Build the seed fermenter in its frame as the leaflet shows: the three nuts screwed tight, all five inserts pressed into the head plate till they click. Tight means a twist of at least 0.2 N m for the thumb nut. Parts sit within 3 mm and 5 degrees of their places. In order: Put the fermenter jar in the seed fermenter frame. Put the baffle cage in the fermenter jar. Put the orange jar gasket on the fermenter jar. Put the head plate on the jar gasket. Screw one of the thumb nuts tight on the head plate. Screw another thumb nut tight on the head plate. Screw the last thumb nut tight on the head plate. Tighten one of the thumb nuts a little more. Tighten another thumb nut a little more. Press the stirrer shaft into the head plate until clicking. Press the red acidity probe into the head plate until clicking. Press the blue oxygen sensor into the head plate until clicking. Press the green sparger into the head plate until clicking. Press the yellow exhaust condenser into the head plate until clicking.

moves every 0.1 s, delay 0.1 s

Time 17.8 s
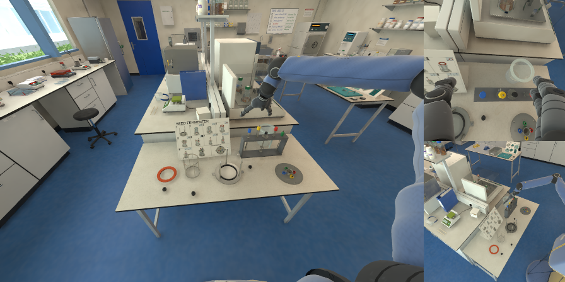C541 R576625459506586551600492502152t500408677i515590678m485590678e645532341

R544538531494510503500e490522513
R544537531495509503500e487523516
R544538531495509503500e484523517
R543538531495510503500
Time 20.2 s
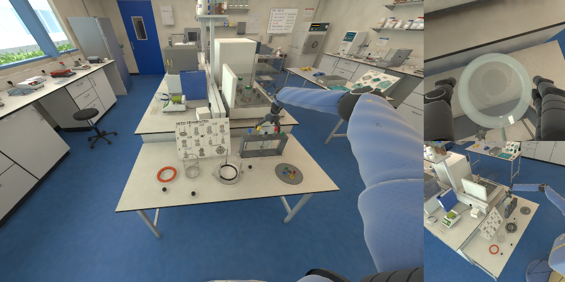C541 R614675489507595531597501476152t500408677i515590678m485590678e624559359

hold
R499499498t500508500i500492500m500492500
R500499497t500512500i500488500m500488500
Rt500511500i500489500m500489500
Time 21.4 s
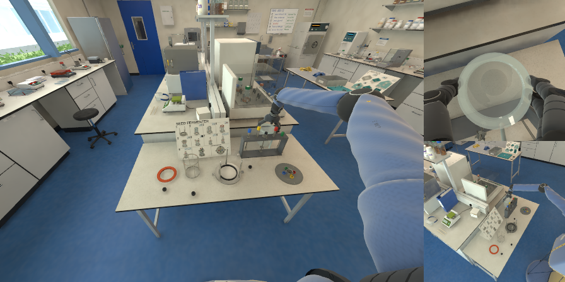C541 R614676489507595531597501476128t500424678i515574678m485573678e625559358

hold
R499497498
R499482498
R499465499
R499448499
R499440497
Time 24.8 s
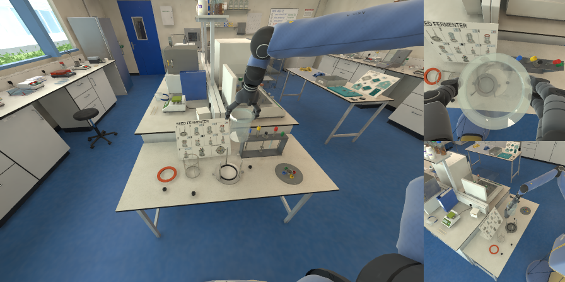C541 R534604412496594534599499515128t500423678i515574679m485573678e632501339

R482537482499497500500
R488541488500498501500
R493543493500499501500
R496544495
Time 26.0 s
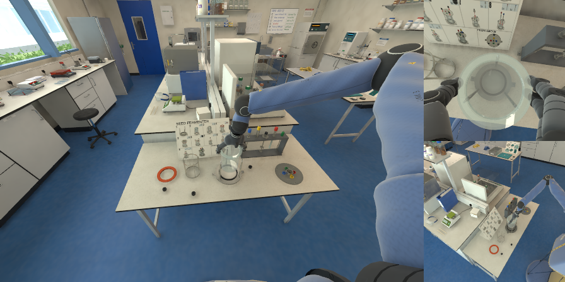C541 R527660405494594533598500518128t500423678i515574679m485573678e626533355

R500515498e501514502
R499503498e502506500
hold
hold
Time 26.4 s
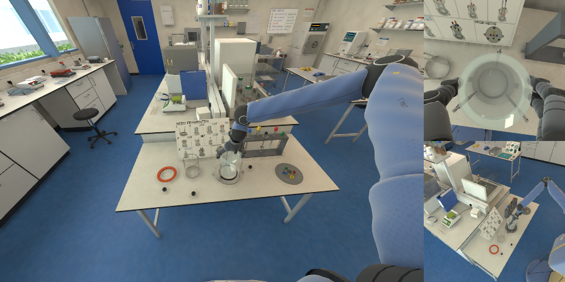C541 R527667405494594533598500518128t500423678i515574679m485573678e626536356

hold
hold
R499496498
R498495498
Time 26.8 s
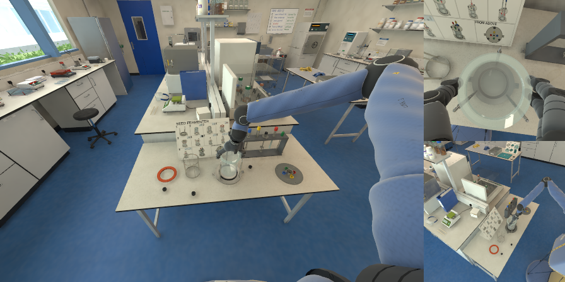C541 R527667405494594533598500518128t500423678i515574679m485573678e626536356

hold
hold
hold
R500497498
R500499499499500501500
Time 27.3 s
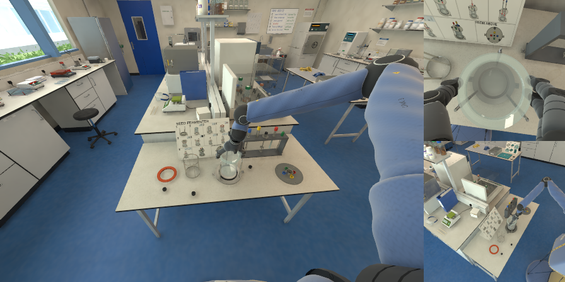C541 R527667405494594533598500518128t500423678i515574679m485573678e626536356

R500502499
R500503499
R499502498
R499501498
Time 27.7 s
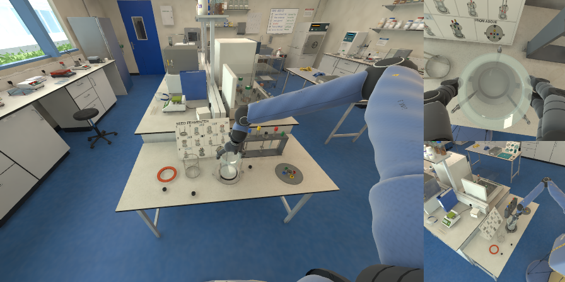C541 R527669405493594532598501518128t500423678i515574679m485573678e626537356

R499502498
R499502499
R499503499
R500503498
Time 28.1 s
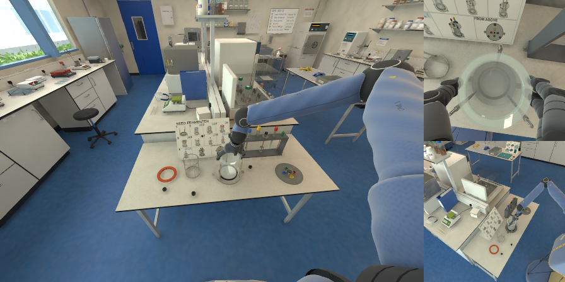C541 R527671405493594532598501518128t500423678i515574679m485573678e626539356

R500503498
R499502498
R499501498
hold
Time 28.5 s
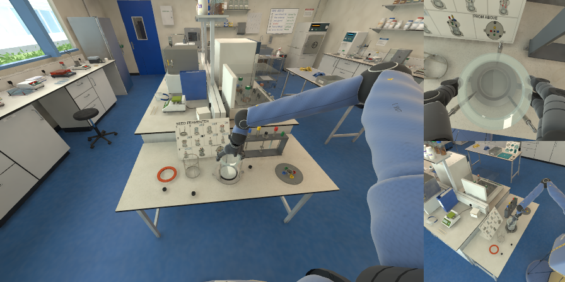C541 R527673405493594532598501518128t500423677i515574678m485573678e626540357

hold
R499500499t500515502i500487502m500488502
R499498499t500501500i500499500m500499500
Rt500499500i500501500m500501500
R499497499t500498500i500503500m500502500
R499496499t500498501i500503501m500503501
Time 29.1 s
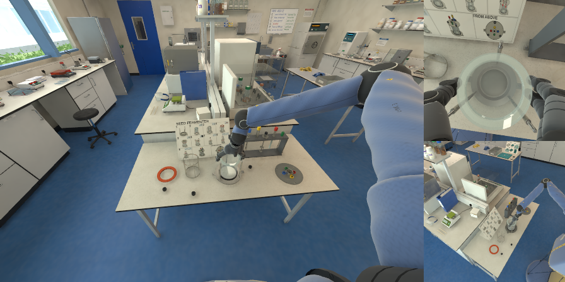C541 R527673405493594532598501518134t500420677i515576678m485575678e626540357

Rt500496501i500507501m500507501
Rt500488500i500509501m500511501
Rt500490499i500510499m500511500
Rm500507499
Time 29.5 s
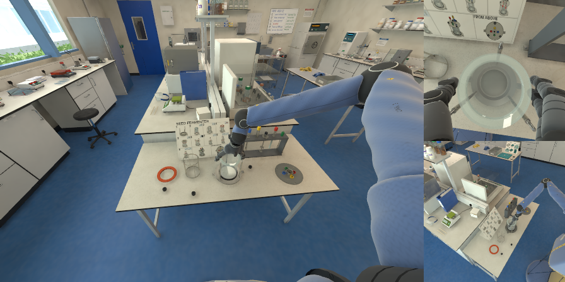C541 R527673405493594532598501518152t500409677i515587679m485588679e626540357

hold
R499496498i500502500
R500483493
R501469488e510482491
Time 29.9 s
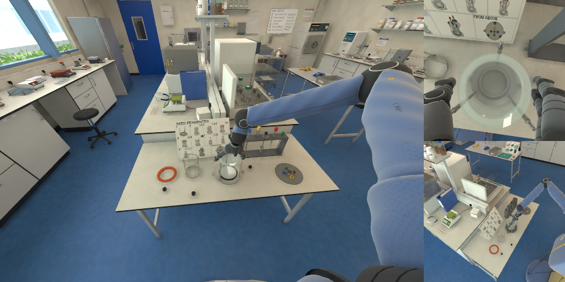C541 R527670404493594532598501519152t500408676i515591678m485590678e627539356

R501459485e510475489
R497456485500499500500e507475490
R481464487502496499500e495480499
R464476492504493499500e478487510
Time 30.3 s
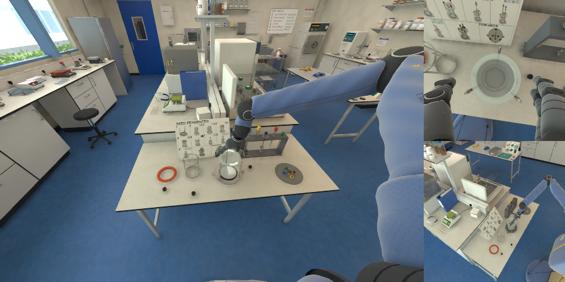C541 R525654399492594534598501521152t500408676i515591678m485590678e628528353

R447492497506490499500e464496520
R438502501507489500500e457504524
R435509501508488500500e454509525
R436510501509488501500e454514523
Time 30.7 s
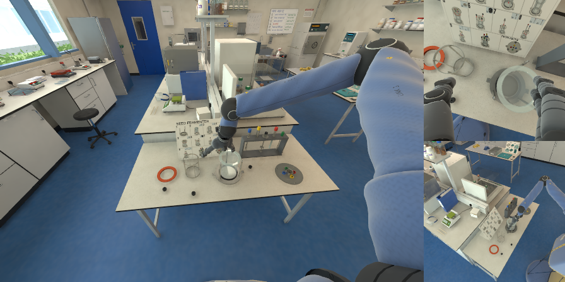C541 R502654399487590541593498535152t500408676i515591678m485590678e610527363

R436508501509488501500e458514520
R437510501508488502500e458519518
R441513502508488502500e464521515
R449518501507490503500e471524512
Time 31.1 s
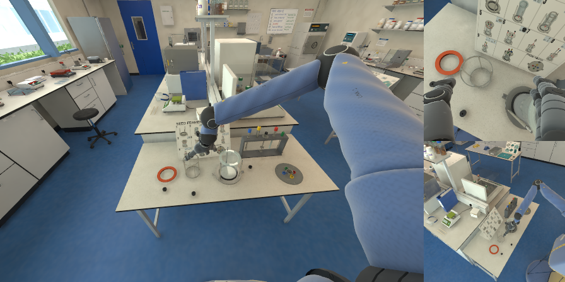C541 R476659400478585548586494550152t500408676i515591678m485590678e590533371

R466521501505493502500e483524508
R482521499503496502500
R494513499
hold
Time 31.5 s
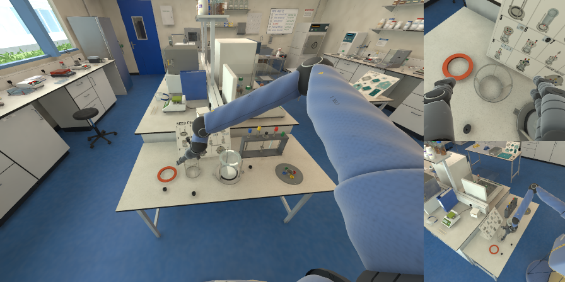C541 R467667401473582550583493556152t500408676i515591678m485590678e584541373

hold
hold
hold
hold
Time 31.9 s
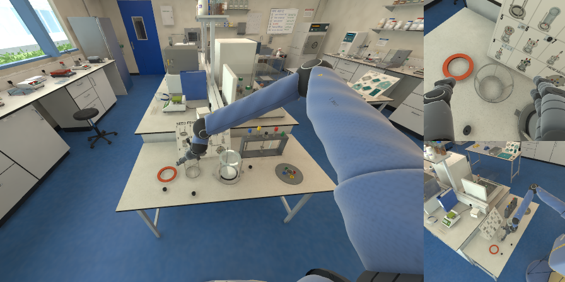C541 R467667401473582550583494556152t500408676i515591678m485590678e584541373

R498504502t500509500i500491500m500491500
R496508505t500513500i500488500m500488500
R495511506t500512500i500490499m500489500
R495510507t500509500i500490499m500490500
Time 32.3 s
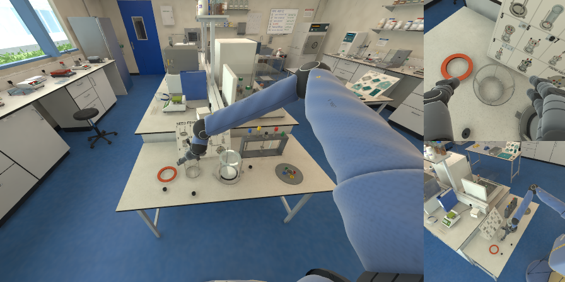C541 R466670403473582550583494556136t500420677i515579679m485578678e583544374

R495510506501500499500t500507500i500496500m500496500
R496508506i500495500m500496500
R497505502t500497500
R499501500t500506502i500489501m500490501
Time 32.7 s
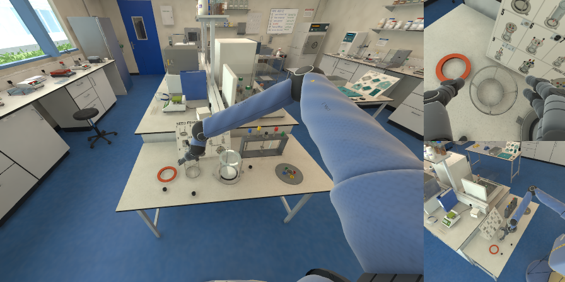C541 R464674405473582550583493556124t500426677i515573678m485573678e581547374

Rt500501500i500499500m500499500
Rt500511501i500493501m500493501
Rt500500498i500498499m500498499
Rt500507499i500490499m500490499
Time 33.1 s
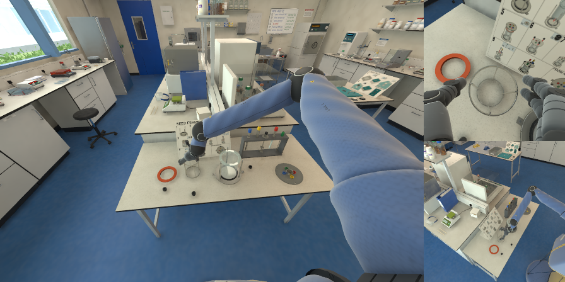C541 R464674406473582550583493556111t500432678i515566679m485566679e581547374

Rt500508499i500490499m500491499
Rt500510500i500488500m500489500
Rt500501500i500494500m500501500
Rt500495500i500495500
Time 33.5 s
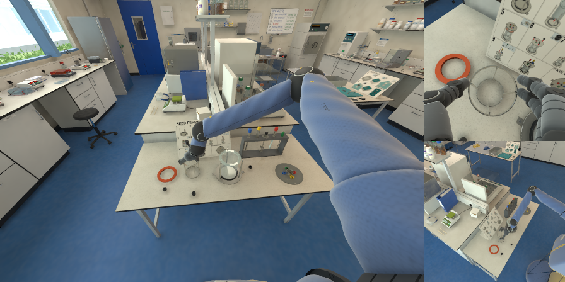C541 R464674405473582550583493556098t500436677i515554678m485561678e581547374

Rt500507500i500494500m500492500
Rt500521499i500485499m500481499
Rt500531497i500479497m500474498
Rt500528498i500483498m500474498
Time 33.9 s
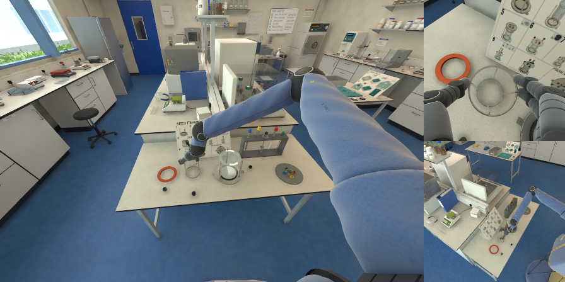C541 R464674406473582550583493556088t500440676i515540677m485561678e581547374

Rt500529497i500487498m500467497
R499499499m500465497
Rt500523498i500499500m500470499
R499500499t500518499i500504501m500473499
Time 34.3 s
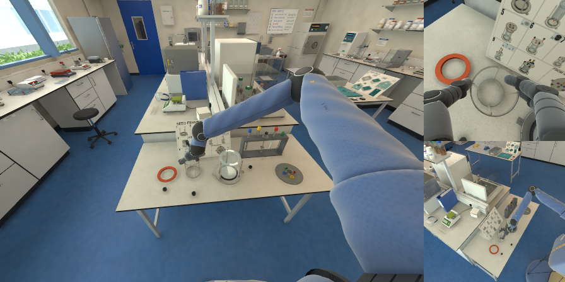C541 R464674406473582550583493556080t500442677i515528675m485563677e581547374

Rt500514500i500508502m500476500
Rt500511500i500508502m500478500
R499500499
Rt500515499i500501500m500474499
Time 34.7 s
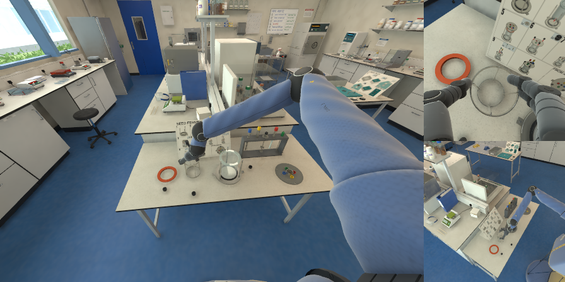C541 R464674406473582551583493556086t500441677i515537677m485563678e581547375

Rt500518499i500497499m500472499
R500498499t500520499i500495499m500470499
R500487499
R499474499t500519499i500498500m500472499
R498465499t500518499i500501500m500475499
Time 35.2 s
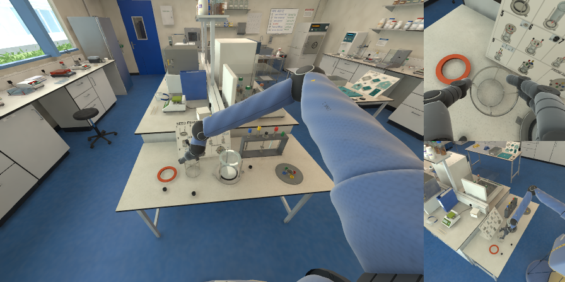C541 R464669406473582551583493556083t500442677i515532676m485562678e582544374

R499463498t500517499
R500464499t500516499i500502500m500476499e505474495
R501464499500501500500t500515499i500502500e504475495
R503465499t500516499m500473499e507477494
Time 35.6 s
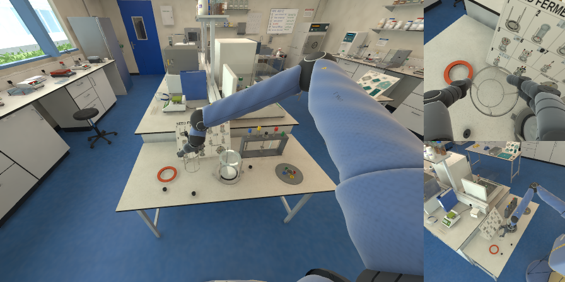C541 R465655406473582551583493555084t500442677i515534676m485562678e584533372

R506466499500502499500
R509466499500502499500
R512467498499502500500t500518499i500498500m500472499
R517467499500503500500
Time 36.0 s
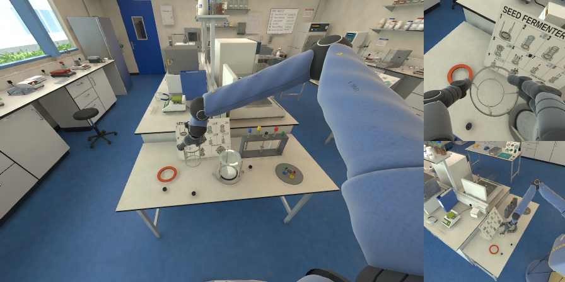C541 R469641406474582551584493553084t500442677i515535677m485562678e589523369

R523467498500505500500
R534465498500507499500
R546464498500509499500m500474499e537475480
R556468497500510499500t500517499i500501500m500475499e543478477
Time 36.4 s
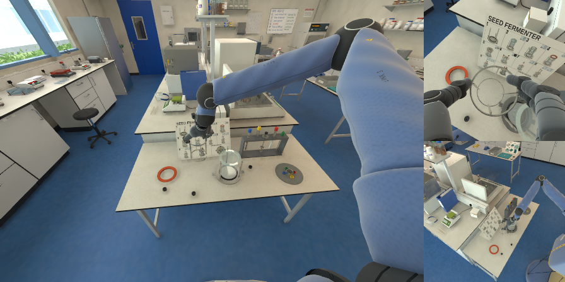C541 R483627405479582553589493545083t500442677i515533676m485562678e600514362

R560472497500511500500e546485475
R562476497499512500500e548489473
R562478498499512499500t500516499i500501500m500473499e547491472
R560484498500511499500e543496473
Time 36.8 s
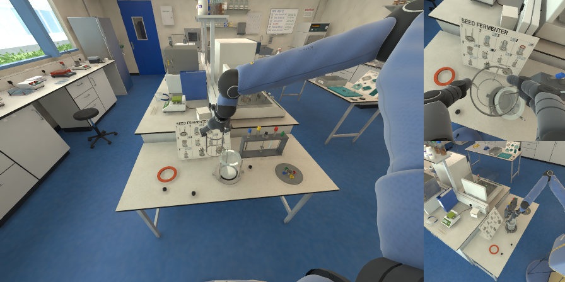C541 R509617405487582556595494531084t500442677i515534676m485562678e619508351

R554494497500510499500e539503477
R540513498500508499500e528513488
R523530498500505499500e514521500
R508535499
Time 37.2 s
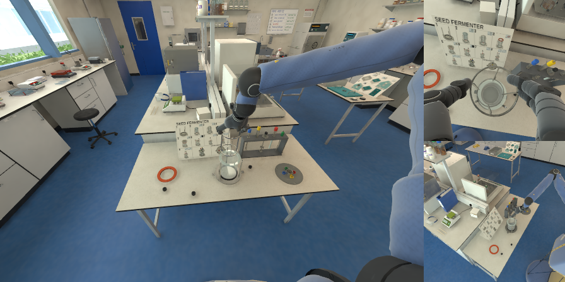C541 R526622405494582557598494520084t500441677i515534677m485562678e630511346

R501528499
R499514498
R500503497
hold
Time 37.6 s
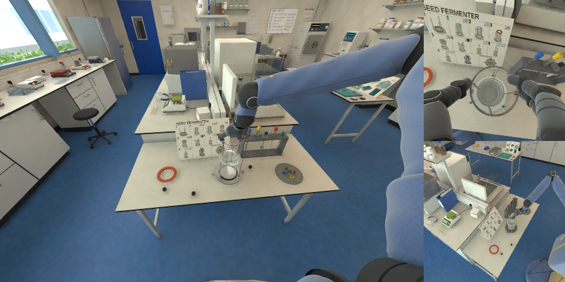C541 R527630404494582557598493520084t500441677i515534677m485562678e630516347

hold
R497502499499499499500
R496506499499498498500
R497509499
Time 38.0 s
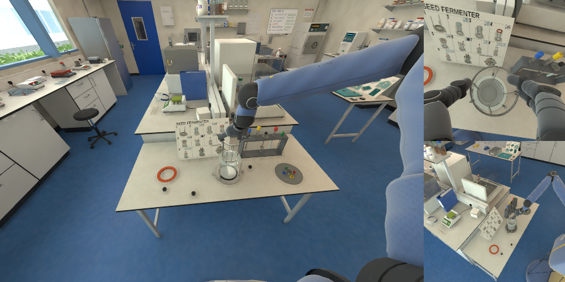C541 R527631405495583556597492521084t500441677i515534677m485562678e629517349

R498510499
R499513498
R499517498
R499524498e502518505
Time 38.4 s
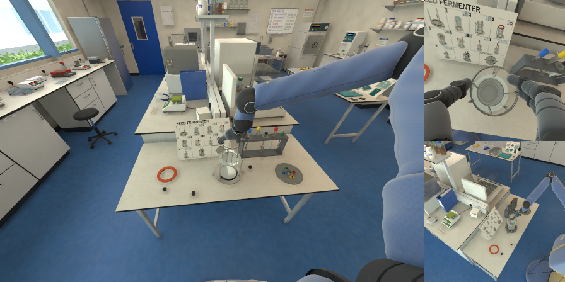C541 R527637404495583556597492521084t500441677i515534677m485562678e629521351

R498529499e501521506
R498533498e500524507
R499533498e501524506
R500533498e503526505
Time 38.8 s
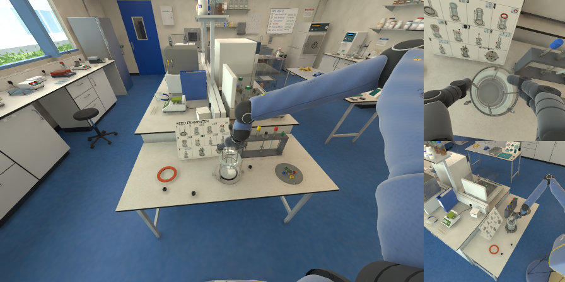C541 R526651404495583556597491521084t500441677i515534677m485562678e627529354

R500533498e504528504
R500528498e503524503
R499522498e502518502
R498512498e505511499
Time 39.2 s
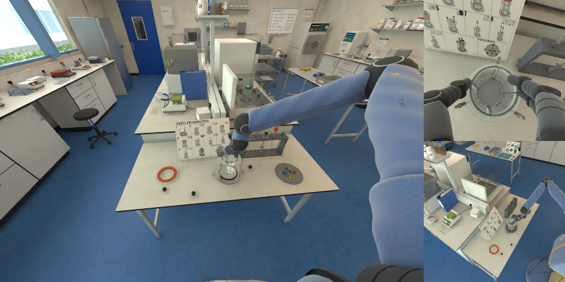C541 R527664404495583556597492521084t500441677i515534677m485562678e626538356

Re505506498
hold
Rt500517499m500475499
Rt500516499m500482500
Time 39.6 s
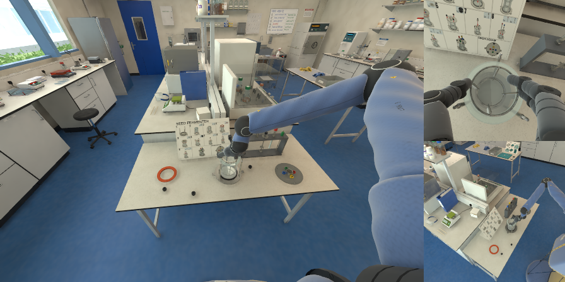C541 R526664404494582556597493521084t500442676i515534677m485563678e627539356

R499501499500500499500t500509502i500508503m500487501
Rt500493505i500526506m500499504
Rt500476503i500544504m500516503
Rt500470500i500544499m500524500
Rt500474496i500526496m500519498
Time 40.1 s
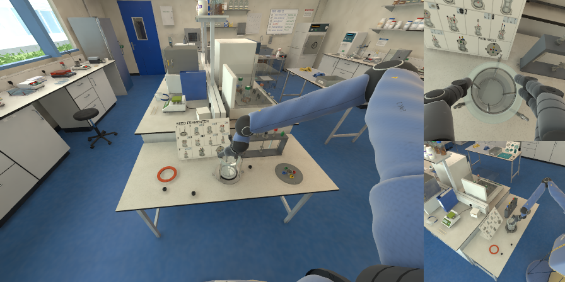C541 R527665405493583556597493521120t500428681i515568683m485573681e627539357

R499498499i500515496m500512497
hold
Rt500498499m500504499
R499496497t500503500i500496500m500496500
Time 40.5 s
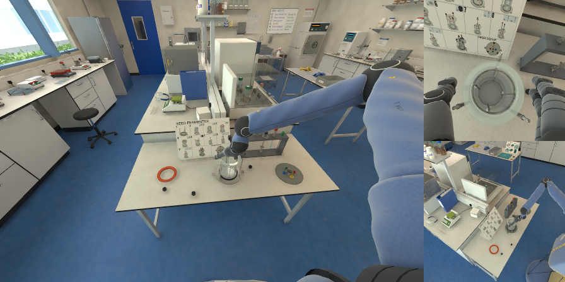C541 R527665404494583556597492521152t500409677i515590678m485589678e627539356

R500484489t500512500i500488500m500488500
R500470481
R500455480t500510499i500490499m500490499e506470490
R496451484499499500500t500507499i500490499m500490499e504465489
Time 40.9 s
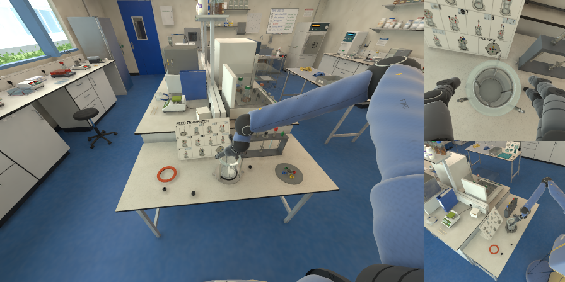C541 R527657399494582556597492522135t500420677i515578679m485578678e628531354

R476464490496496499500t500506500i500489500m500489500
R454485495493493498500t500506500i500488500m500488500
R438507498491491498500t500507500i500488500m500487500
R435522498490490498500t500507500i500488500m500488500e447511528
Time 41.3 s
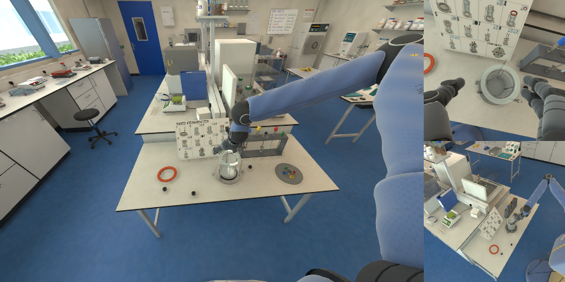C541 R515646397491586551596493529113t500429677i515565678m485564678e615524360

R436528497491490498500t500508500i500488500m500488500e445516527
R437528496491490498500t500508500i500488500m500488499e446518524
R438528495491490498500t500509499i500488495m500488494e447520521
R437528496491490498500t500509500i500488490m500488489
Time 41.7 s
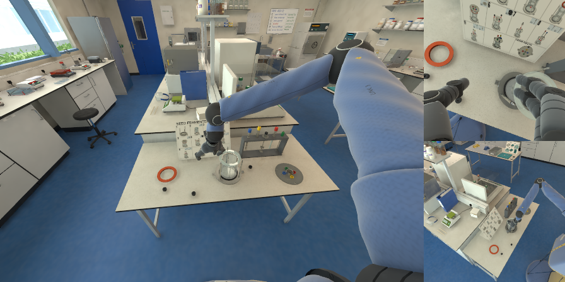C541 R489658395489592537590494543088t500438677i515550678m485549677e591530370

R436529496492490497500t500510500i500487483m500487484
R436530497492489497500t500510500i500488487m500489488
R436529497492489497500t500512492i500489492m500490493
R436529497492490496500t500512487i500497498m500497498
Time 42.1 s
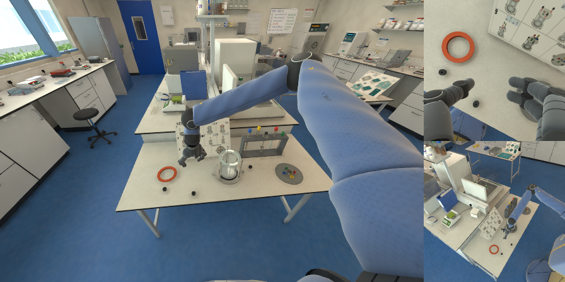C541 R462671394489597523582496556059t500451676i515533661m485532661e564540376

R436528496493490496500t500512484i500496500m500496500e428523502
R436529496493490496500t500511489i500498500m500498500
R436529496493490495500t500509495
R437529497493491495500t500501502i500498499m500498499
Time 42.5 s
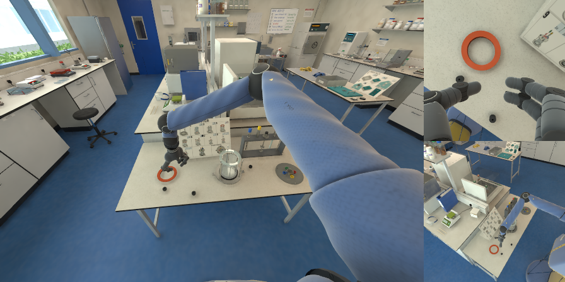C541 R436683392493599510573498568039t500467659i515528660m485528660e533549375

R441532497494491495500t500501503i500494498m500494498
R450534498496492496500t500499499i500499500m500499500
R466531497498495498500t500503498i500501501m500501501
R483525498500497499500t500503498i500503501m500503501
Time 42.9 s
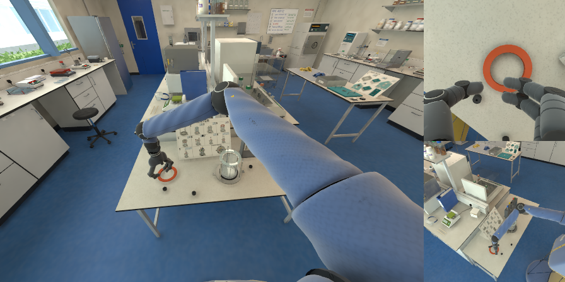C541 R414698391500600500564500577034t500468660i515525659m485525659e506562367

R496514500501499500500
R500505499
R501499500
hold
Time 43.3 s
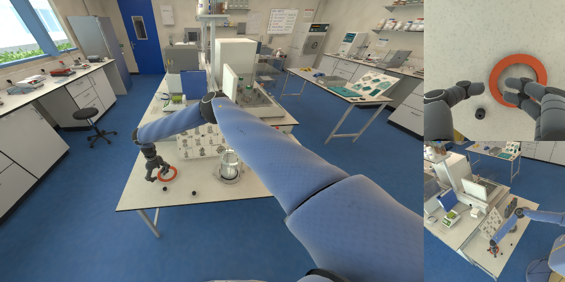C541 R411703391500600500563500578034t500471659i515527660m485527660e503565366

hold
hold
R501499499
hold
hold
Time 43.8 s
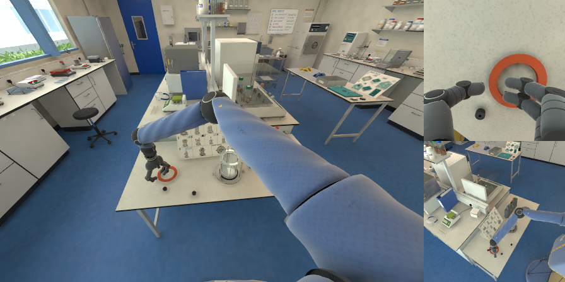C541 R411703391500600500563500578034t500471659i515527660m485527660e504565367

hold
R500508499
R501517499499500500500
R501520499
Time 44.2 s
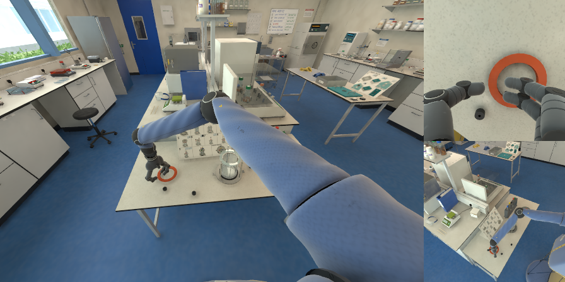C541 R411706391500600500563500578034t500471659i515528660m485527660e503567366

R500515500
R500508499
hold
hold
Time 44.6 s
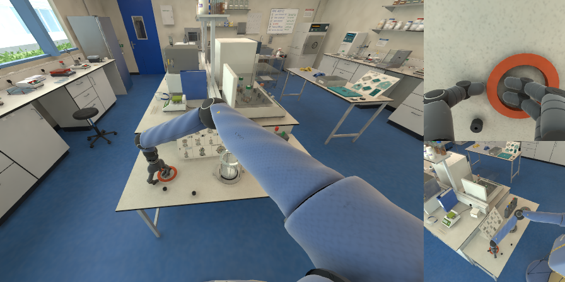C541 R412711391500600499563501578034t500471659i515528660m485527660e502570366

hold
R499501498t500505500i500496500m500496500
R498502498t500506500i500495500m500495500
R499502498i500495500m500495500
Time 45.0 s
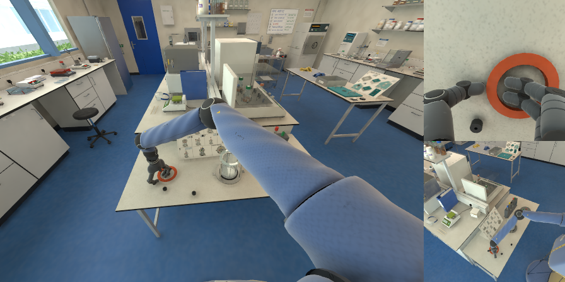C541 R412712391500600499563501578029t500473659i515526660m485526660e502571366

Rt500503500i500495500m500495500
Ri500495500m500495500
Rt500502500i500495500m500495500
Rt500498500i500496500m500495500
